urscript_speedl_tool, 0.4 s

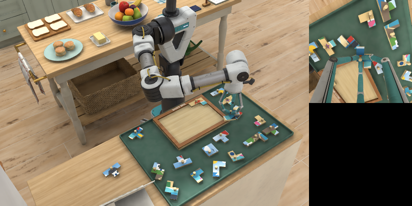R 283 1114 1086, 1 100 -1, -38 0 -93, 6, tips 0 -11 198, 8 5 199, -8 5 199. Base. Camera 1193, -5 69 72, 100 7 0

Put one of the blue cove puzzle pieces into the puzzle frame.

speedl(in_tool([-0.198, -0.041, 0.000, -0.01, 0.01, 1.67]), a=5)
rq_move(255)
set_thumb([0.000, 0.000, 0.000])
set_index([0.000, 0.000, 0.000])
set_middle([0.000, 0.000, 0.000])
set_base([0.000, 0.000, 0.000])
